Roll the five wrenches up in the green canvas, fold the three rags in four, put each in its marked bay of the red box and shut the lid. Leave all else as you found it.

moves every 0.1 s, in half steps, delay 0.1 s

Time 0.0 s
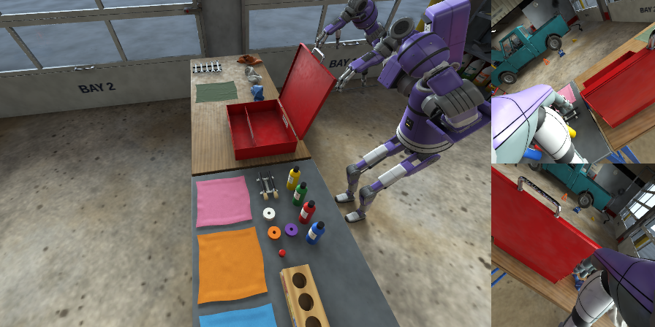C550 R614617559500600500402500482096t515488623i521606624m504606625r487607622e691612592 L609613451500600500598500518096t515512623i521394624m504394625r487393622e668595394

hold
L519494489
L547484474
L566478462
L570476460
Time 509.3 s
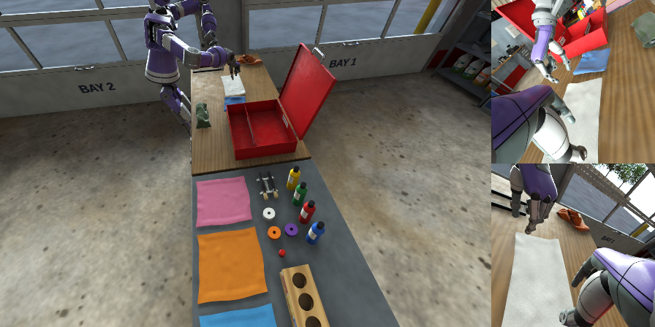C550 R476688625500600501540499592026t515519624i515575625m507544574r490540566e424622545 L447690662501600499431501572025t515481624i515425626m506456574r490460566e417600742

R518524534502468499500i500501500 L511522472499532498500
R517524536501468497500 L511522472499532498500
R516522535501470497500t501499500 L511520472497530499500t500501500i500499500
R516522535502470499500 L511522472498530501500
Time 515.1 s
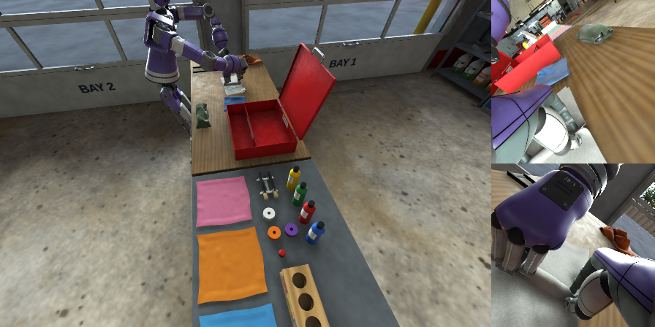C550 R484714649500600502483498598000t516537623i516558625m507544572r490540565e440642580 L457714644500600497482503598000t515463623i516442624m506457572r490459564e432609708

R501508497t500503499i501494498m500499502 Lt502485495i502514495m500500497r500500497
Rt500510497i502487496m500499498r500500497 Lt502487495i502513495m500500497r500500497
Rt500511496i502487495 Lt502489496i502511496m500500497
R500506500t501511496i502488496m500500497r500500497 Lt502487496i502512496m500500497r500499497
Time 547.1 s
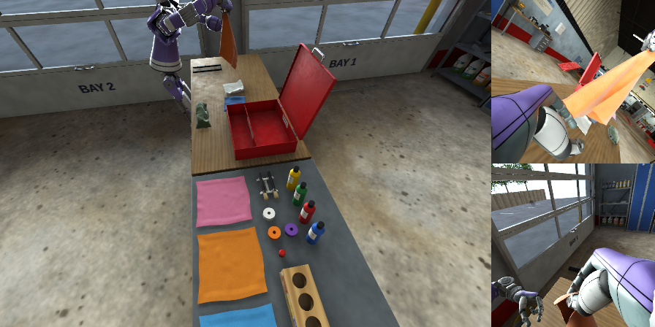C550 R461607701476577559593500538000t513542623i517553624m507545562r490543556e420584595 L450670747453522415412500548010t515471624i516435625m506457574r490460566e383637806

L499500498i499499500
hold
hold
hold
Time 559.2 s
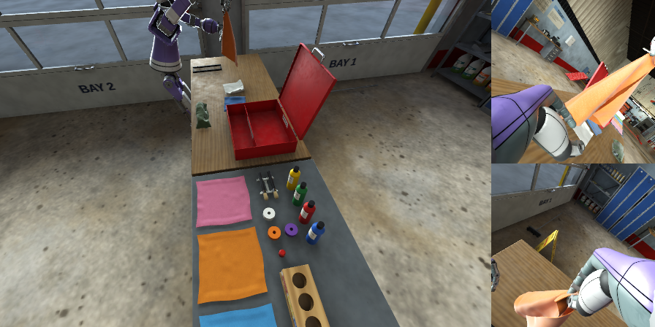C550 R463606701490599497596510527000t513542623i517553624m507545562r490543556e424563623 L448668742465520408406500535012t515472624i515434625m506457574r490460566e371646807

hold
hold
hold
hold
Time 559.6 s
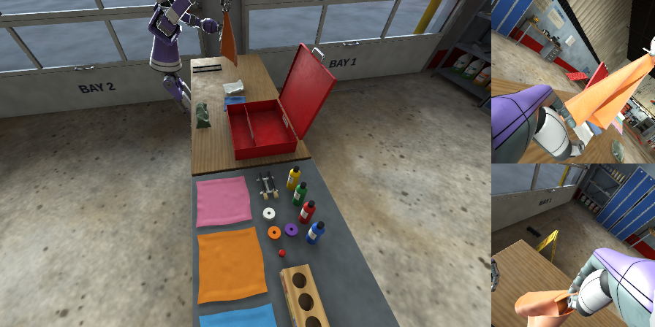C550 R463606701490599497596510527000t513542623i517553624m507545562r490543556e424563623 L448668742465520408406500535012t515472624i515434625m506457574r490460566e371646807

hold
hold
hold
hold
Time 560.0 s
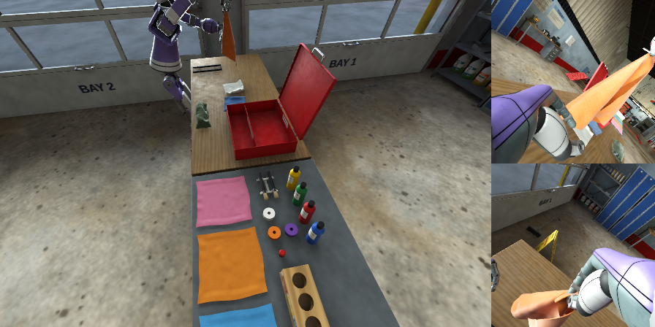C550 R463606701490599497596510527000t513542623i517553624m507545562r490543556e424563623 L448668742465520408406500535012t515472624i515434625m506457574r490460566e371646807

hold
hold
hold
hold
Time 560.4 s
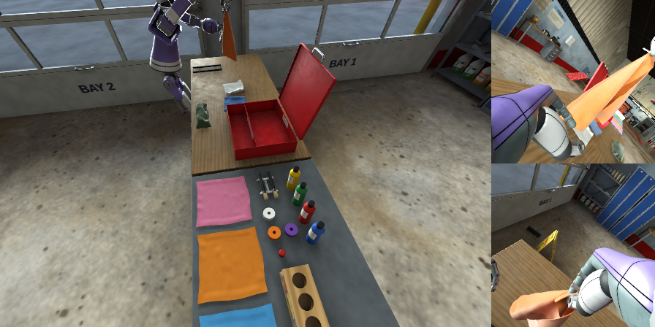C550 R463606701490599497596510527000t513542623i517553624m507545562r490543556e424563623 L448668742465520408406500535012t515472624i515434625m506457574r490460566e371646807

hold
hold
hold
hold
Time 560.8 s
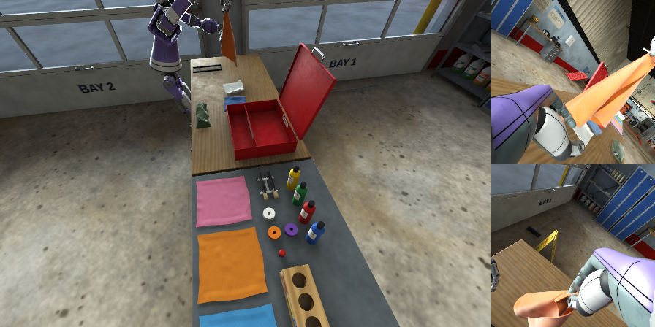C550 R463606701490599497596510527000t513542623i517553624m507545562r490543556e424563623 L448668742465520408406500535012t515472624i515434625m506457574r490460566e371646807

hold
hold
hold
hold
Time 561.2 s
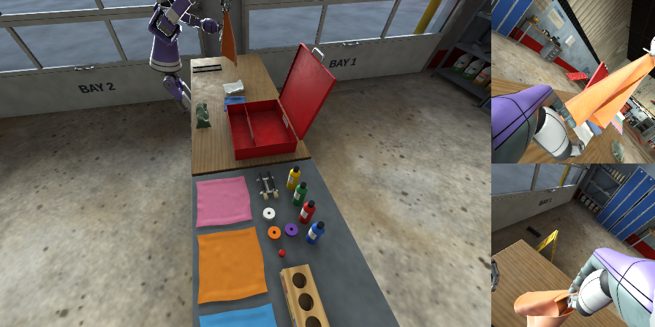C550 R463606701490599497596510527000t513542623i517553624m507545562r490543556e424563623 L448668742465520408406500535012t515472624i515434625m506457574r490460566e371646807

hold
hold
hold
hold
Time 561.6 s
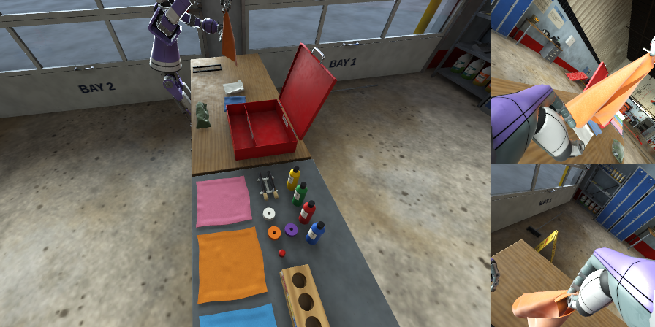C550 R463606701490599497596510527000t513542623i517553624m507545562r490543556e424563623 L448668742465520408406500535012t515472624i515434625m506457574r490460566e371646807

hold
hold
hold
hold
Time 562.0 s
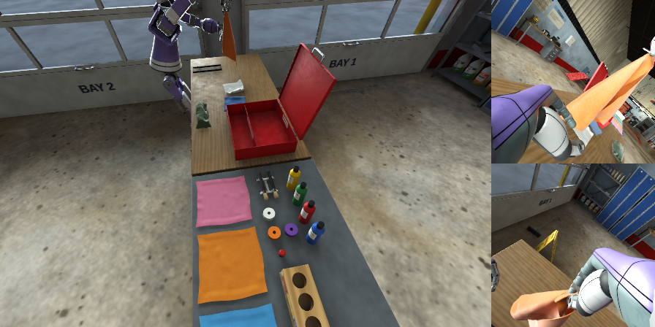C550 R463606701490599497596510527000t513542623i517553624m507545562r490543556e424563623 L448668742465520408406500535012t515472624i515434625m506457574r490460566e371646807

R501500502493508500500
R502500503485518502500e494476536
R503500505483522503500
R502500503482522501500
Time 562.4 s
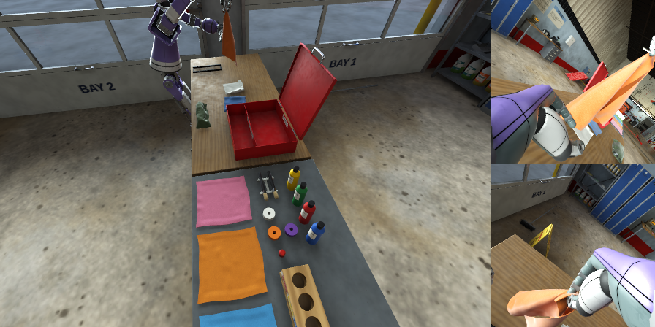C550 R463606701489599491598513518000t513542623i517553624m507545562r490543556e424560627 L448668742465520408406500535012t515472624i515434625m506457574r490460566e371646807

R504502502482522501500
R504498502482522501500
R502500503483520503500
R502502503481520504500
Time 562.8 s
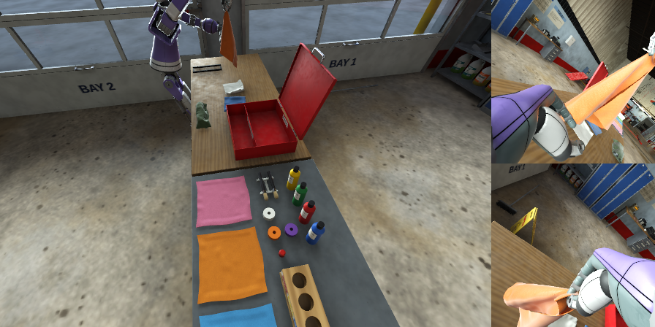C550 R464606701485597480599515499000t513542623i517553624m507545562r490543556e423557637 L448668742465520408406500535012t515472624i515434625m506457574r490460566e371646807

R502502503482520501500
R502500503482522501500
R504500502483522503500
R504502502483518503500
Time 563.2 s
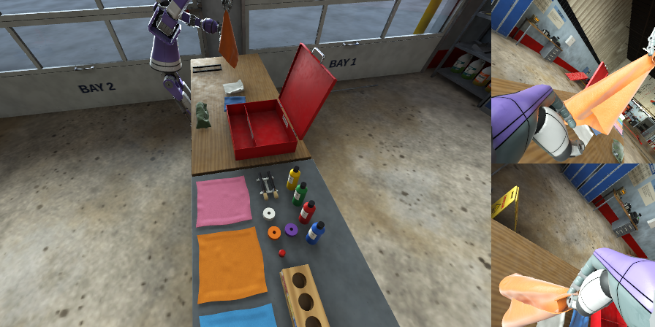C550 R464606702479593470597516481000t513542623i517553624m507545562r490543556e423556648 L448668742465520408406500535012t515472624i515434625m506457574r490460566e371646807

R501500502488512500500
hold
R500500500500500500500
hold
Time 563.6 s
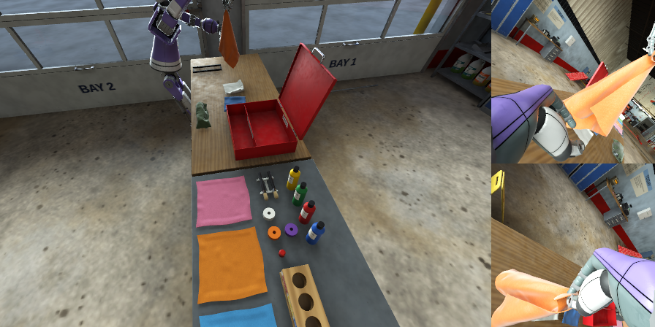C550 R464606702476591466595515473000t513542623i517553624m507545562r490543556e423557655 L448668742465520408406500535012t515472624i515434625m506457574r490460566e371646807

hold
R500500500
hold
hold
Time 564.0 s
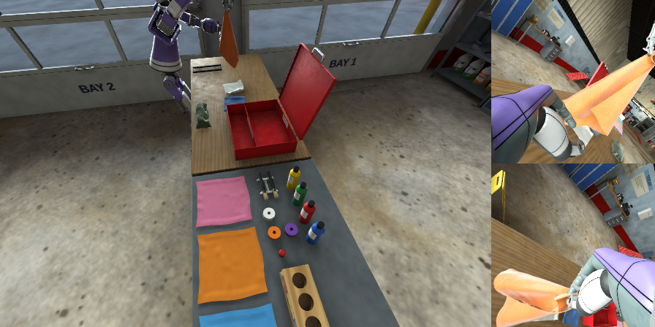C550 R464607702476591466595515473000t513542623i517553624m507545562r490543556e423557655 L448668742465520408406500535012t515472624i515434625m506457574r490460566e371646807

hold
hold
hold
hold
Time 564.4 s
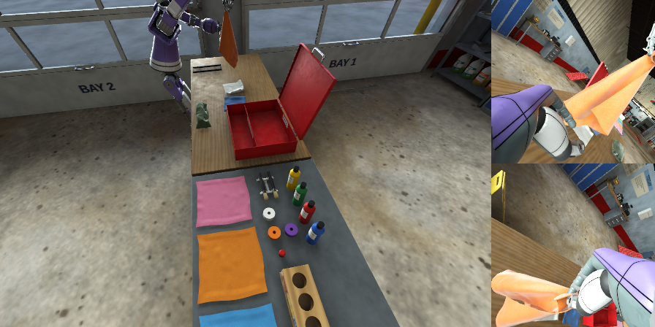C550 R464606702476591466595515473000t513542623i517553624m507545562r490543556e423557655 L448668742465520408406500535012t515472624i515434625m506457574r490460566e371646807

hold
hold
hold
hold
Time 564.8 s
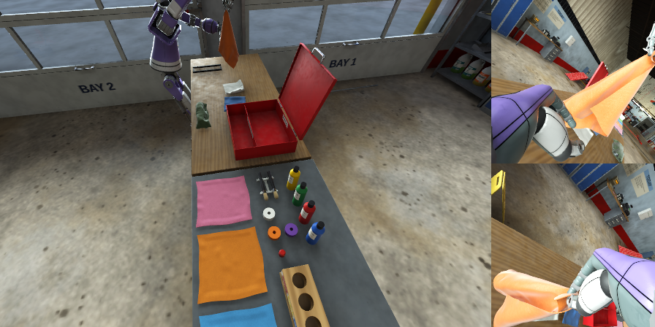C550 R464606702476591466595515473000t513542623i517553624m507545562r490543556e423557655 L448668742465520408406500535012t515472624i515434625m506457574r490460566e371646807

hold
hold
hold
hold
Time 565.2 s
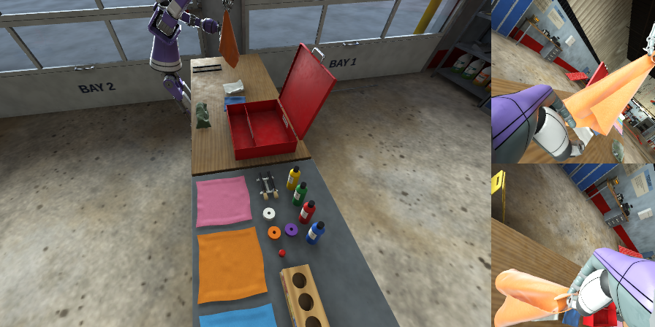C550 R464606702476591466595515473000t513542623i517553624m507545562r490543556e423557655 L448668742465520408406500535012t515472624i515434625m506457574r490460566e371646807

hold
hold
hold
hold
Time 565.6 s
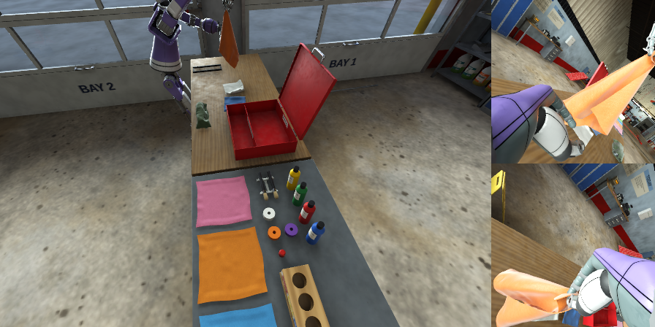C550 R464606702476591466595515473000t513542623i517553624m507545562r490543556e423557655 L448668742465520408406500535012t515472624i515434625m506457574r490460566e371646807

hold
hold
hold
hold
hold
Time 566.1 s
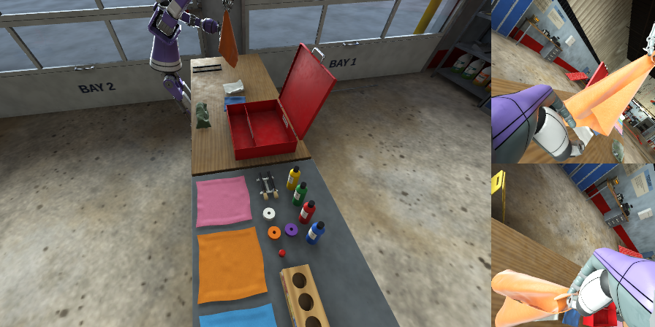C550 R464606702476591466595515473000t513542623i517553624m507545562r490543556e423557655 L448668742465520408406500535012t515472624i515434625m506457574r490460566e371646807

hold
hold
hold
hold
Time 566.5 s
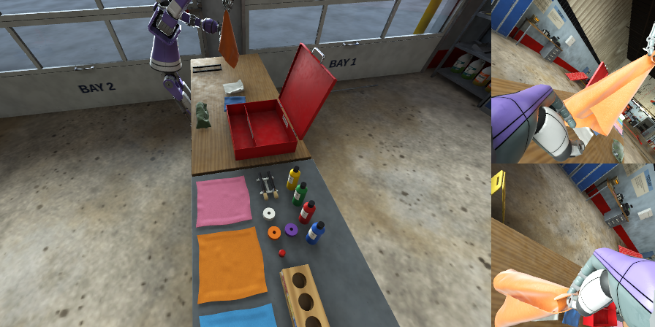C550 R464606702476591466595515473000t513542623i517553624m507545562r490543556e423557655 L448668742465520408406500535012t515472624i515434625m506457574r490460566e371646807

hold
hold
hold
L503502493494502513500
L505506485489502528500e511522484
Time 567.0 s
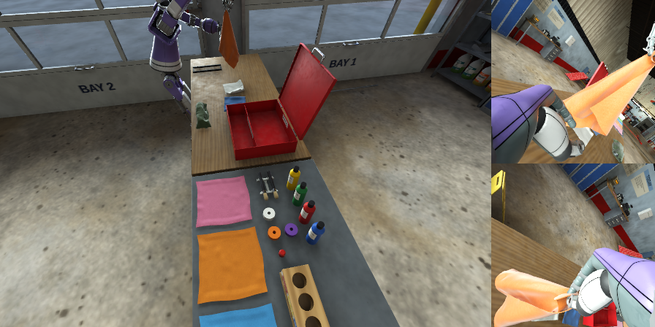C550 R464606702476591466595515473000t513542623i517553624m507545562r490543556e423557655 L448668742465520408406500535012t515472624i515434625m506457574r490460566e371646807

L508508481488502531500e513530478
L506508482486502532500e513528478
L506506482486504532500e513526478
Re494494501 L506508482488504531500t500501500e513524478
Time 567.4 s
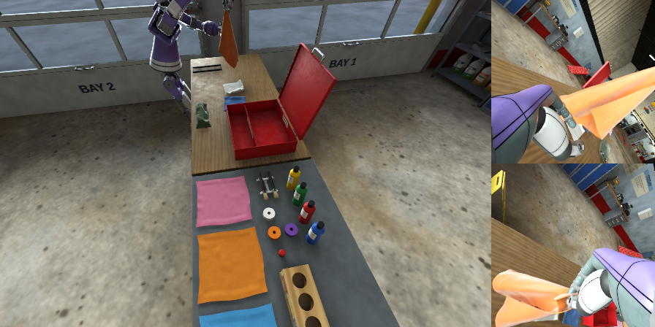C550 R464606702476591466595515473000t513542623i517553624m507545562r490543556e424557655 L450669739461502408409483538012t515472624i515434625m506457574r490460566e374651803

L506506482487502533500e511520479
L506506482486502532500e509518480
L504508484486502532500e508522479
L506508482486502532500i500499500e508520481
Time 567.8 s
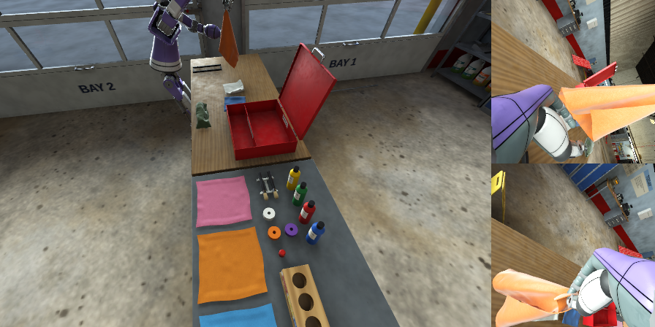C550 R464606702476591466595515473000t513542623i517553624m507545562r490543556e423556655 L451670735461483410416466543012t515473624i515434625m506457574r490460566e377656798

L506504482488502531500e508516481
L503506482488504531500e505520478
L503506482486504532500e504518479
L503508482487502533500t500501500e502520480
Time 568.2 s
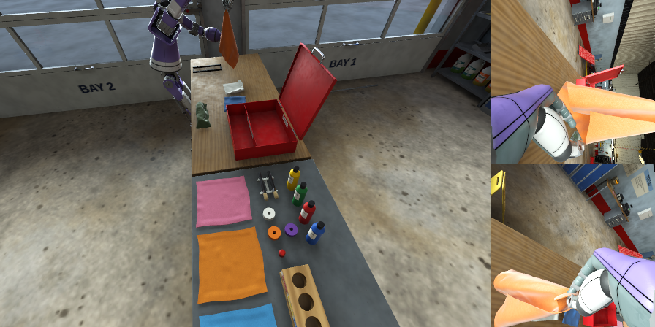C550 R464606702476591466595515473000t513542623i517553624m507545562r490543556e423556655 L452670731465465413428451549013t515473624i515433625m506457574r490460566e378660794

L503506482486502532500e501520478
L503508482486502532500e500522477
L503506482486502532500e499518479
L503506482488504531500i500499500e499516482
